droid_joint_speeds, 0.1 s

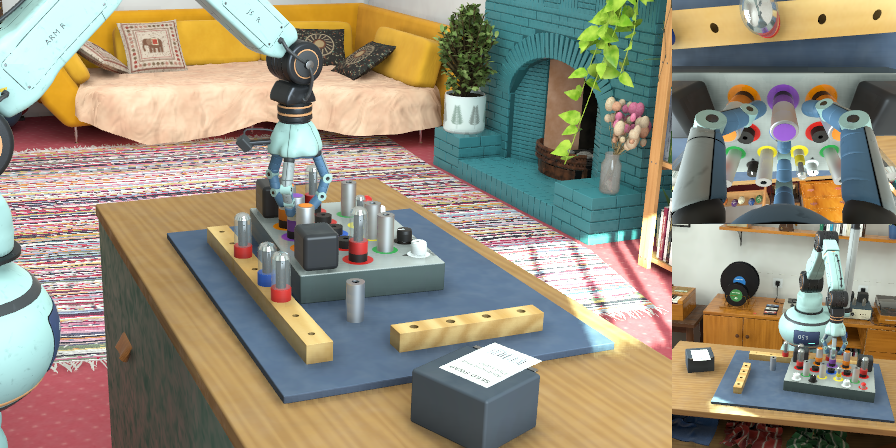R joints -12 34 92 0 48 -43, 533 121 124, 2 2 -100, 58 82 3, 47, tips 0 -31 147, 27 16 146, -27 16 147. Torso joints 311. Base. Camera -72 -1504 646, 37 88 -31, 92 -38 1

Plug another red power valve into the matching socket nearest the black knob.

[0.06, -0.20, 0.04, 0.01, 0.17, -0.06, 0.67, 0.000, 0.000, 0.000, 0.000, 0.000, 0.000, 0.000, 0.000, 0.000, 0.000, 0.000, 0.000, 0.00]
